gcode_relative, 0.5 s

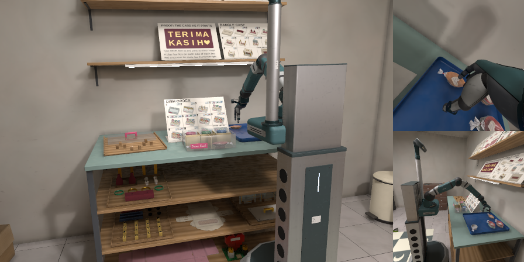R 788 -27 89, 2 9 -100, 98 -19 0, 51, tips 16 1 124, 16 92 125, 6 43 74. Base. Camera -1102 785 466, 94 -25 -22, -26 -96 -3

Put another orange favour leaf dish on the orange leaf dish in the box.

G91 G1 X61.6 Y-23.4 Z-8.1 A1.1 B-0.1 C-2.6 S50.9
